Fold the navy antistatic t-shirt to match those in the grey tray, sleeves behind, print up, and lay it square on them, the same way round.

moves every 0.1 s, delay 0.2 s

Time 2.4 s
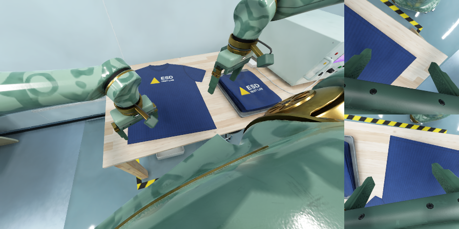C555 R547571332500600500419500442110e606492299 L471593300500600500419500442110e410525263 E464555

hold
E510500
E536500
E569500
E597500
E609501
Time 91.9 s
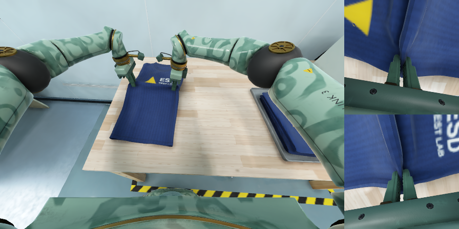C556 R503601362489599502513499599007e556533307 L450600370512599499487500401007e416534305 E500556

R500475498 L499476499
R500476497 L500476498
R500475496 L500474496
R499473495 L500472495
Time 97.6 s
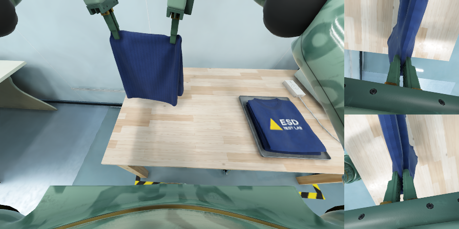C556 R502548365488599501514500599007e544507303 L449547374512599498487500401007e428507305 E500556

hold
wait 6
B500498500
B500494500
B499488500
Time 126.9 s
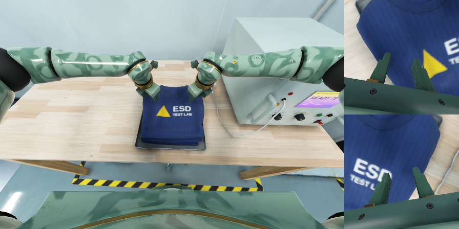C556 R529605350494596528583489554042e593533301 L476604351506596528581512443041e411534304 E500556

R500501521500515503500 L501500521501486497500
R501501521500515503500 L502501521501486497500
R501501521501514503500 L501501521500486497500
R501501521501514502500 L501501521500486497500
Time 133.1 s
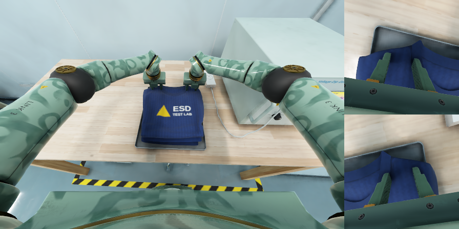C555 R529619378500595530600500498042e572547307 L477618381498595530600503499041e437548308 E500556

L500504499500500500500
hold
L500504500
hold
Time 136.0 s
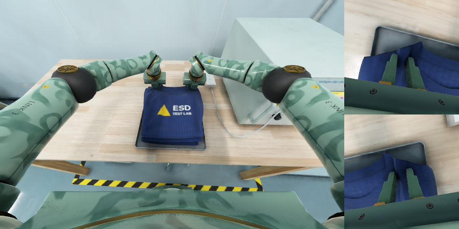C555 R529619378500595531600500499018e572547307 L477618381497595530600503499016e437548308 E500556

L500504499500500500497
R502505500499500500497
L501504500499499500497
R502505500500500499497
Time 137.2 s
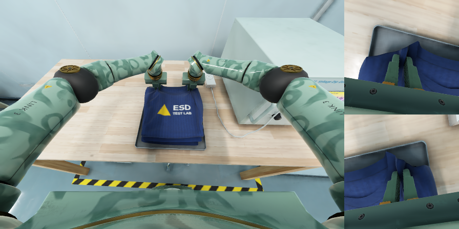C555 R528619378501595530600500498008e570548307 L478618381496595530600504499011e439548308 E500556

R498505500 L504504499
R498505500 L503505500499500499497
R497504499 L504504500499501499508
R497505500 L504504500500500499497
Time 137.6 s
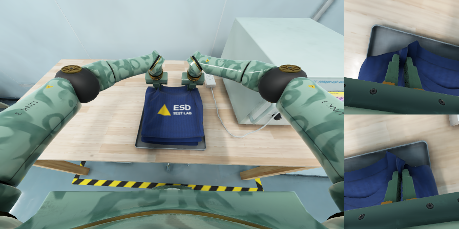C555 R527619378501595530600499498006e569548307 L479618381496595530600504499009e440548308 E500556

R496505500500500500508 L504504499500500499497
L504504499
R496504500499500501500 L504505500
R496504500 L504505500
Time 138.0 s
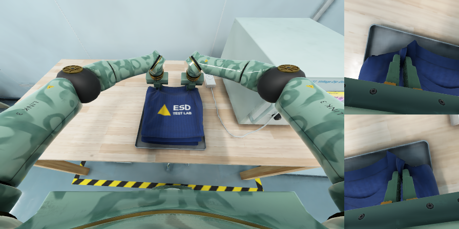C555 R526619378502595531600499498006e569547307 L480618381497595530600504499009e440548308 E500556

R496505500
L503504499
hold
R498504499
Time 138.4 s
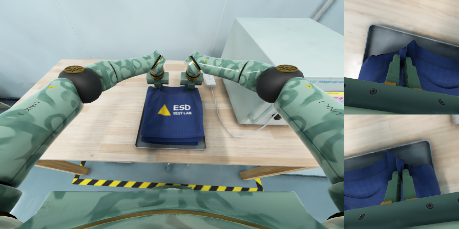C555 R525619378501595530600500498006e568548307 L481618381496595530600504499009e441548308 E500556

hold
hold
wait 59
R498504500500500500504 L502504500499500500497
L502504500499500500504
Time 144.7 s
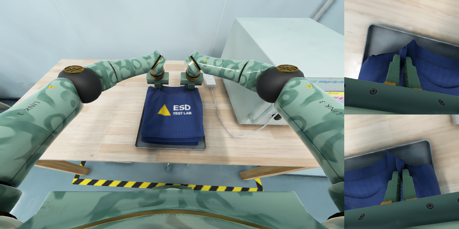C555 R525619378501595530600500498006e568548307 L481618381496595530600504499009e441548308 E500556

L502504500500500499504
hold
hold
R498501499500499501500 L502501499
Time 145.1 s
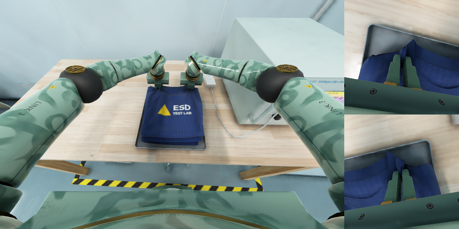C555 R525619378502595531600499497005e568548307 L481618381496595530600504499007e441548308 E500556

R497498498 L502497498500501498500
R498495498 L502494498501501498500
R498491497501500501500 L501491498501500498500
R499486496502500502500 L501487496502500497500
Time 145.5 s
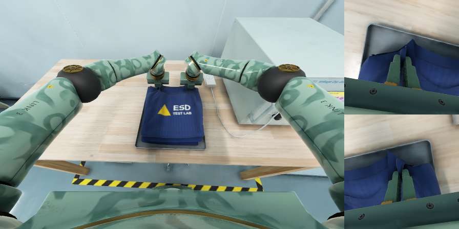C556 R525618377501595531600500498005e569547307 L481617380498595530600503498007e439547308 E500556

R499483494502499502500 L500483494502501497500
R499482493502499503500 L500481493502502497500
R498481493503499503500 L500482493502502496500
R499481493503499503500 L501481493503501496500
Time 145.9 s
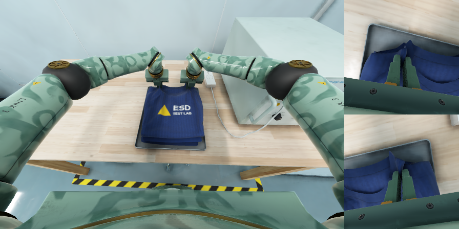C556 R524611375497594534600504499005e575543306 L482610378503594534600498497007e431544308 E500556

R499481493502498503500 L501481493502501496500
R499482493502498503500 L500482493502501496500
R499483494502499503500 L500483494502501497500
R499489496 L501490496501501498500
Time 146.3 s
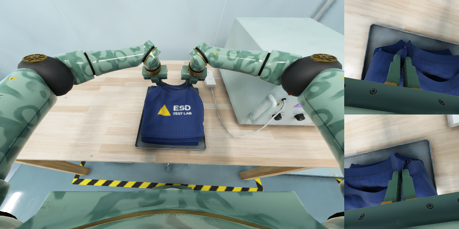C556 R524604373492593537600508501005e582539305 L482603376508593537600493495007e423540307 E500556

L501496498
hold
hold
R500500499501500500500
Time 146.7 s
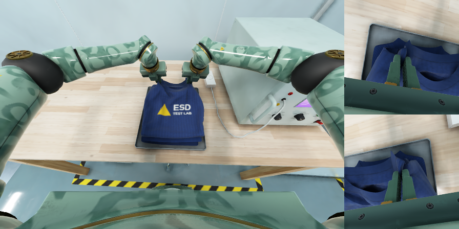C556 R523600371490592538600510502005e583538305 L482599374511592538599490494007e421539307 E500556

hold
hold
hold
hold
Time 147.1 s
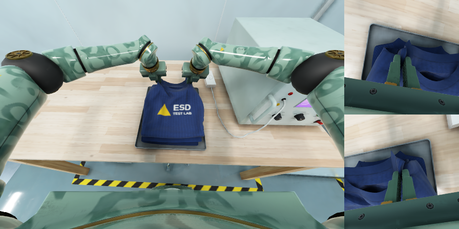C556 R523601371490592539600510502005e584538304 L482600374511592538599491494007e421539307 E500556

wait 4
R501488492501500499500 L499489492502500501500
R501477484502501498500 L497478484503499502500
R501472481502501498500 L496472480502499502500
R501473481502501497500 L497473481502499502500
R501474482502501497500 L498475482502499502500
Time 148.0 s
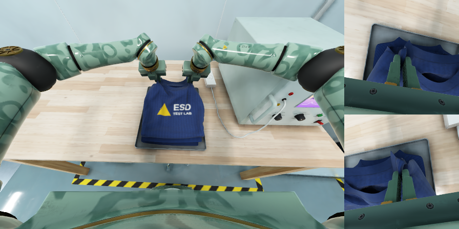C556 R523594367492591541600508501005e587533303 L481593370509591541600492494007e417534306 E500556

R501475482502501498500 L497475482502499502500
R501475479 L498475478
R500476476 L499476476
R500477475 L500478475
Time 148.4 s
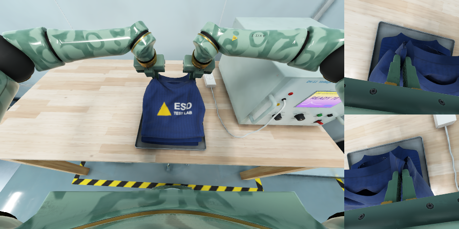C556 R524583359496590544600505500005e591525301 L480582362506590544600495496007e412526304 E500556

R499477474500500499500 L499478475
R499478475 L499477475
R500478475 L499477474
R500480474499500500500 L500480475
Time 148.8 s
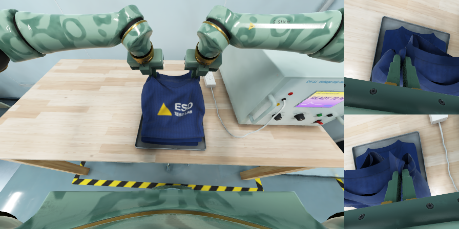C556 R524573348496589545600504500005e594518299 L480572351506589544600495496007e408519301 E500556

R500482475 L500482475498500501500
R500483475498500500500 L500483475
R499482475 L499483475498500500500
R499483475498500500500 L499483475
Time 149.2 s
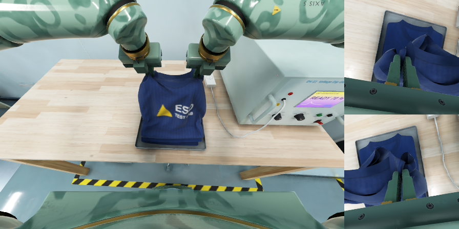C556 R524564338496590544600504500005e596513296 L480563340506590543600496496007e406513299 E500556

R500484475 L500483476498500500500
R500485477498500500500 L500485478
R500488480 L499487480498500500500
R500489481498499499500 L499489481
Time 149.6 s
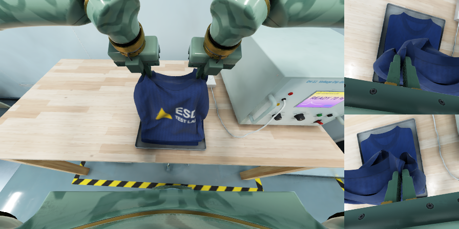C556 R523557327496591542600505500005e597508294 L480556330506591541600495496007e404508297 E500556

R500489481497499499500 L499489481498500500500
R499488480 L500488480498500501500
R500489482498500500500 L500489482498500501500
R500493489 L500493489
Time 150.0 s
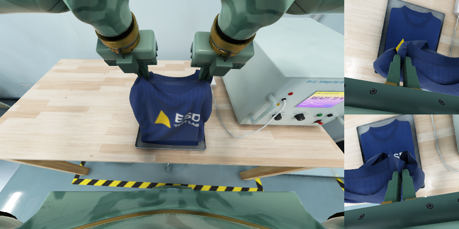C556 R523552318496592539600504500005e597504292 L479551321506592539600495496007e404505295 E500556

R500498496 L500498496
hold
hold
hold
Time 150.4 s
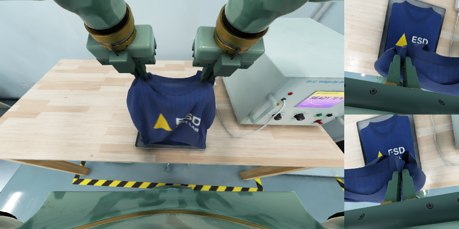C556 R523550315496593538600504500005e597503291 L479549317506593538600495496007e404504294 E500556

hold
hold
hold
hold
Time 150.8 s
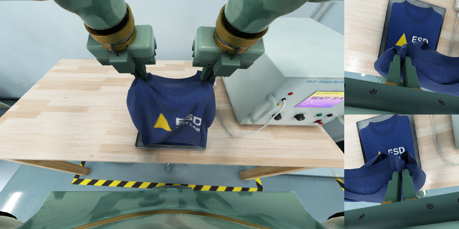C556 R523550315496593538600504500005e597503292 L479549317506592538600495496007e404504294 E500556

hold
hold
hold
hold
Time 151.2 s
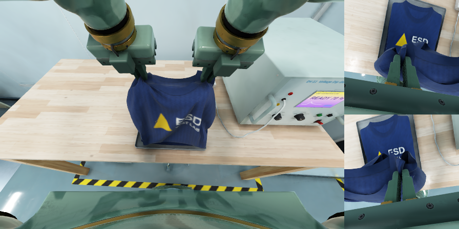C556 R523550315496593538600504500005e597503292 L479549317506592538600495496007e404504294 E500556

hold
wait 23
R500503507501500500500 L500503508
R500507516 L500507516501500500500
R500509520501501500500 L500509520
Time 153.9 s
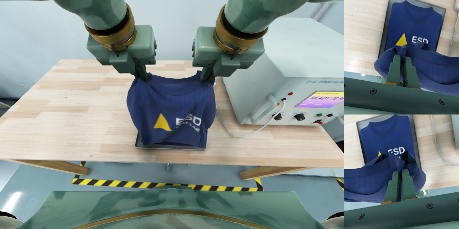C555 R523550316496592538600504500005e597504292 L479549319506592538600496496007e404504295 E500556

R500508519502501500500 L500508519502500500500
R500508518502500500500 L499508518
R500507518502500501500 L499508518502500499500
R500509519 L500510518
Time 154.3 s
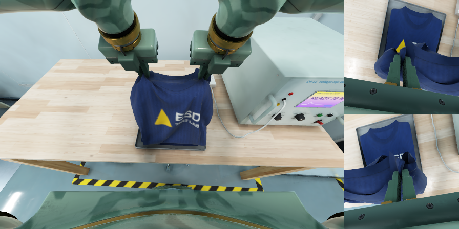C556 R523554325496592540600504499005e597507294 L479554327506592539600496496007e404507296 E500556

R500512518502500500500 L500511518502500500500
R500512518 L501512518
R500512517 L501512517
R501512517501500500500 L500512517501500500500
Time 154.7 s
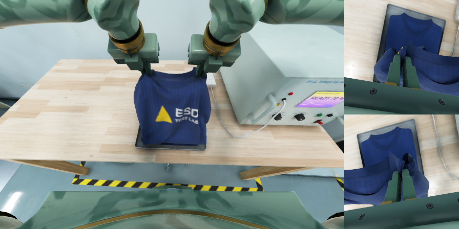C556 R523560334496591542600505499005e596510295 L479559337506591541600495496007e405511298 E500556

R500513518 L500513517
R500512518502500500500 L501513517502500500500
R500513518 L501513518
R501514517 L500514517
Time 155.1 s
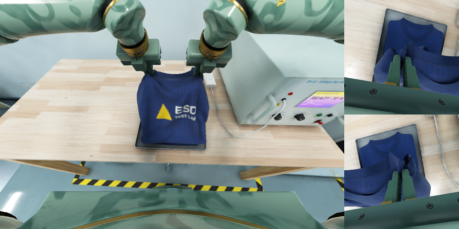C556 R523566341496590543600504499005e595515297 L479565344506590542600496496007e407515300 E500556

R501516516 L500515516
R500516516 L501517516
R500517516 L501517516
R500517516 L500517516
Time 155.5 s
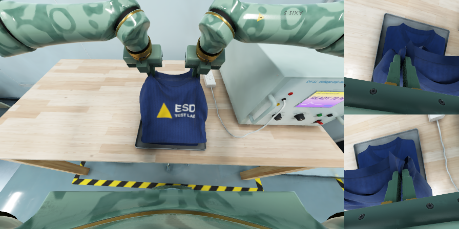C556 R524573349496590543600504499005e593520299 L480572352506590543600496496007e409520302 E500556

R500517516 L500517516
R500516517 L500517516
R501515515 L500515515
R501510509 L500509509
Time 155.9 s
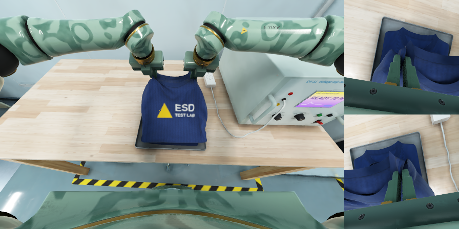C556 R524581356496590543600504500005e591525301 L480580359506590543600496496007e412525304 E500556

hold
hold
L500498499
hold
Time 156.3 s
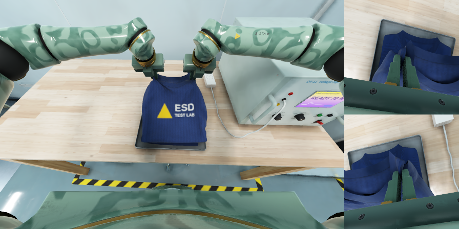C556 R524583359496590544600505500005e590527302 L480583361506590543600496496007e413527304 E500556

hold
hold
hold
hold
hold
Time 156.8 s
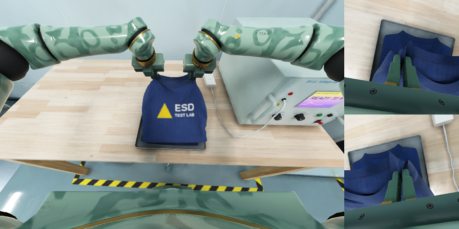C556 R524583359496590544600505500005e590527302 L480582361506590543600496496007e413527304 E500556

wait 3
R500507505499500500500 L500507505
R500515510 L501515511499501499500
R499518513499500500500 L501518513
R499517513499500500500 L500517513499500500500
R500516512499500500500 L500517512
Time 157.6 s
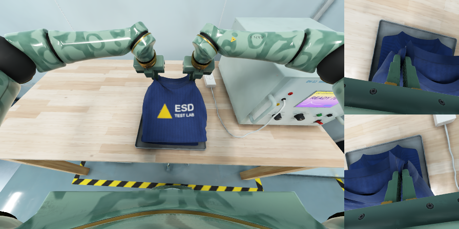C556 R524589362496591542600504499005e588530303 L480588365507591542600495495007e415531305 E500556

R500517511499500500500 L500517511499500500500
R500517512499500500500 L500518512
R500517512498500500500 L500517512499500500500
R500517510 L500516510498500500500
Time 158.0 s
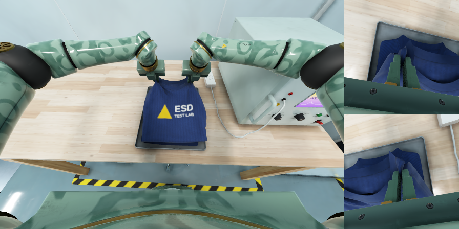C556 R524598369496592539600504499005e584535304 L480597372506592540600495495007e419536306 E500556

R500516508498500500500 L501515509498500500500
R500516508 L501516508498500500500
R500516508498500500500 L500516508
R500516508498500500500 L500516508498500500500
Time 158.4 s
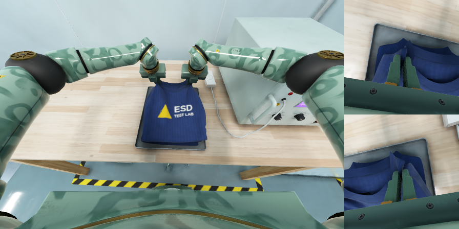C556 R524604372496593537600504499005e580540305 L480603375506593537600495495007e424540307 E500556

R500515508498500500500 L501515508
R500513505 L500513506499500500500
R500511503499500500500 L500510503499500500500
R500509503 L500508502
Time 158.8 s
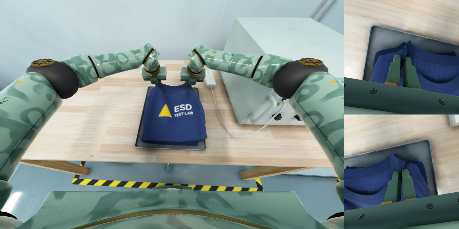C556 R524611376496594534600504499005e575544306 L480610379506594534600495495007e429545308 E500556

R500508503499500500500 L500508503499500500500
R500509502 L500509503
R500509502499500500500 L500509503499500500500
R500505501 L500505501
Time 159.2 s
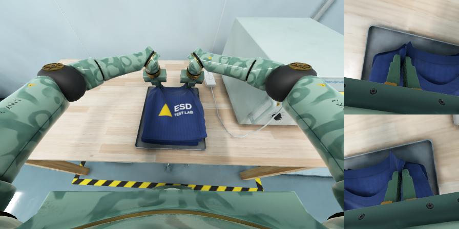C556 R524616377496595532600504499005e573547306 L480614380506594532600495496007e432547308 E500556

hold
hold
hold
L500500500
R500500500
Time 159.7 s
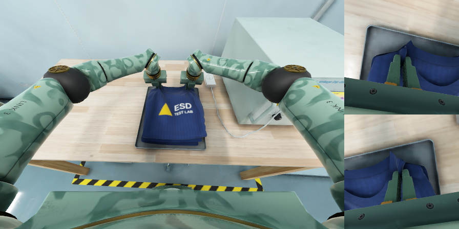C556 R524617377496595532600504499005e572547306 L480616381506595532600495496007e433548308 E500556

R500500501
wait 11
R501500499500500500531 L500499500500500500529
hold
hold
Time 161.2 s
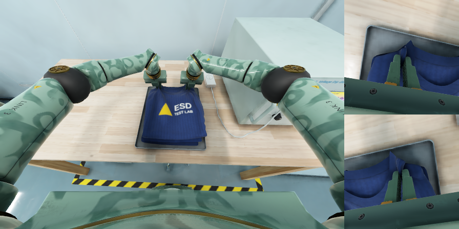C556 R524617378496595532600504499005e572547306 L480616381506595532600495496007e433548308 E500556

L499499499499500500500
R500499500500500501500
R500498499 L500498499500499500500
R500493498 L500494498
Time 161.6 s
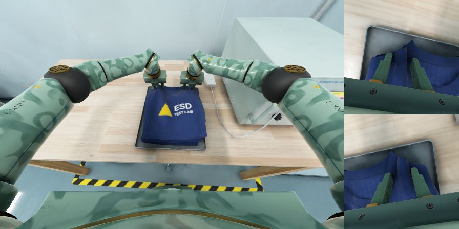C556 R524617378496595532600505499036e572548306 L480616381506595531600495496036e433548308 E500556

R500488498 L499488498
R499485497 L499485497
R500484497 L501485497
R500480496 L500480496
